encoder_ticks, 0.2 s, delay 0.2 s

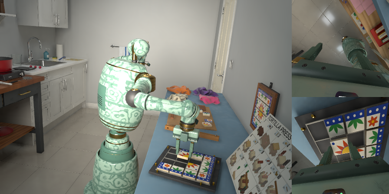R joints 105 133 -91 81 -128 111 -130, 54 -736 51, 1 0 -100, 66 -75 1, 49. L joints 118 86 -81 138 160 -134 105, 320 339 166, 0 0 -100, 0 -100 0, 110. Torso joints 249. Base. Camera -559 -1510 569, 44 86 -26, 90 -44 7
3247,3565,1013,2967,586,3309,572,49,3389,3022,1132,3621,3869,523,3247,110,249,0,0,2048

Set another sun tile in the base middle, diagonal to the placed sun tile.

3256,3564,999,2968,587,3297,575,39,3389,3022,1131,3621,3869,523,3247,110,249,0,0,2048
